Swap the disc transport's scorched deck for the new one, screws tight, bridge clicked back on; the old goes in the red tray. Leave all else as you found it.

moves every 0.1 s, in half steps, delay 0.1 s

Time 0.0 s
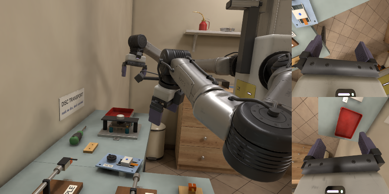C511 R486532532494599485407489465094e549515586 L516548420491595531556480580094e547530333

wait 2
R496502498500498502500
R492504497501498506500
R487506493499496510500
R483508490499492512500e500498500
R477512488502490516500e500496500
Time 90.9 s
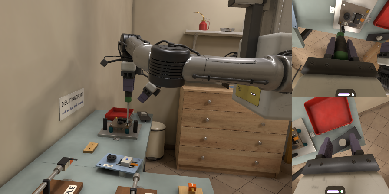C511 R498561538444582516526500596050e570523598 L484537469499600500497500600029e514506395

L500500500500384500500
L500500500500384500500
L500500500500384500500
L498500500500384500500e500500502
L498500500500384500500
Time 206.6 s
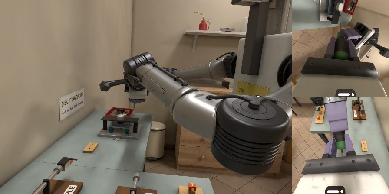C511 R492539443495539408401487500025e530533558 L492536438492558581495418557029e541528334

hold
hold
hold
hold
hold
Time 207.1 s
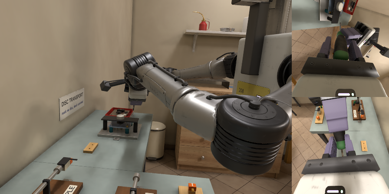C511 R492539443494539408401487500025e530533558 L493536438492558581495418557054e541528334

L498496494
L501490486
L504480470
L507468450
R494502502 L514460435
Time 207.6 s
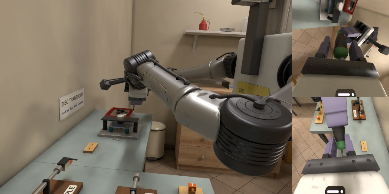C511 R492539443494539408401487500025e531533558 L493534435492558581495418557055e542527332

R482506505504500500500 L523460425
R463514510510500501500 L533466426500500500539e547482449
R439520514516500501500 L538474432e551484449
R419526519520502501500 L535482446e547486457
R408530524522502501500 L524488461
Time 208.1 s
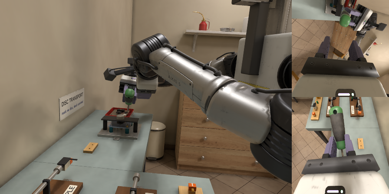C511 R485542445495545411401486499025e529532556 L500525417492558581495418557055e553523319

R402532526524502502500 L513494479
R400532528524504502500
R402534526524504502500
R408540524526504502500
R417552521526502504500
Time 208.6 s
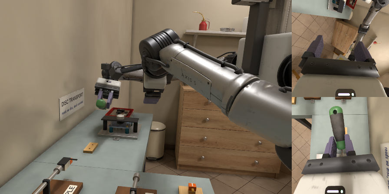C511 R460550452493562422401486498025e522529545 L503523411492558581495418557092e558522315

R427566517526502504500
R441576514524504502500
R453580509522504501500
R464570506518502503500
R476550502514502503500
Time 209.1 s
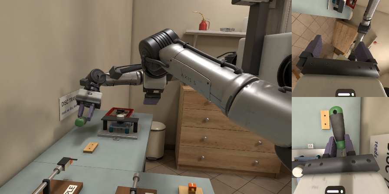C511 R442567456490577437401485497025e516528528 L503523411492558581495418557094e558522315

R486528503508502501500
hold
hold
hold
hold
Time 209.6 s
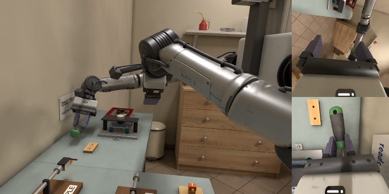C511 R438575457489581442401485497025e515530522 L503523411492558581495418557094e558522315

hold
R500510500
R500520502498500500500
R500530502496502500500
R500530502
R500524500
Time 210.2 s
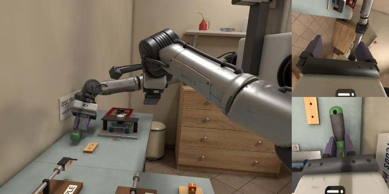C511 R438579457489580441401485498025e515532521 L503523411492558581495418557094e558522315

R498512500500500502525
R498504500
hold
hold
hold
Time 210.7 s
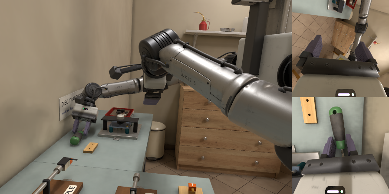C511 R438582457488580441401484498037e516534521 L503523411492558581495418557094e558522315

hold
hold
hold
R500486500
R502470500
R506446504
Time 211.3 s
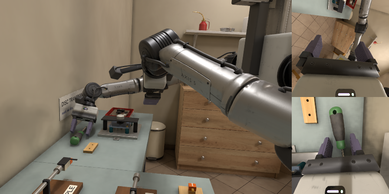C511 R438581457488580441401484498050e516533521 L503523411492558581495418557094e558522315

R513430513
R528422526
R544422537
R557430548e524462594 L502500500
R565438556500500498540
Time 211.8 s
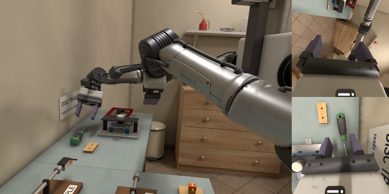C511 R444563462488580441401484498050e517525535 L503523411492558581495418557094e558522315

R572450563498500498540
R574462567498498498540
R578470569500498500540
R578472571500500500532
R578474573
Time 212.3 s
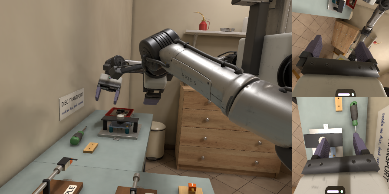C511 R462551478488580441401484498071e528519560 L503523411492558581495418557094e558522315

R578476573
R578478573500498498500
R578478571
R574478567
R564480560
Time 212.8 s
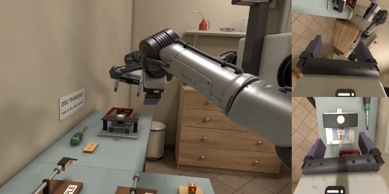C511 R483544497488580441401484498094e547516580 L503523411492558581495418557094e558522315

R547486545
R530492528
R513496513
R504498504
hold
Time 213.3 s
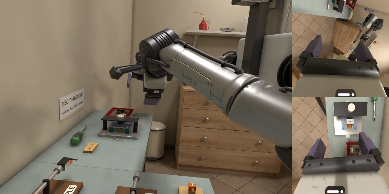C511 R494541507488580441401484498094e560514589 L503523411492558581495418557094e558522315

hold
hold
hold
hold
hold
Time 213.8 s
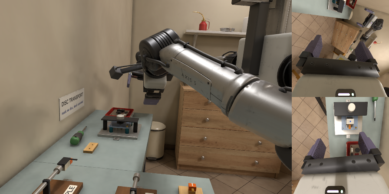C511 R494541507489580441401485498094e560514589 L503523411492558581495418557094e558522315

hold
hold
hold
hold
hold
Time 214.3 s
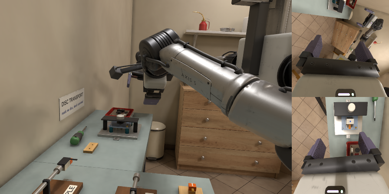C511 R494541507489580441401485498094e560514589 L503523411492558581495418557094e558522315

done
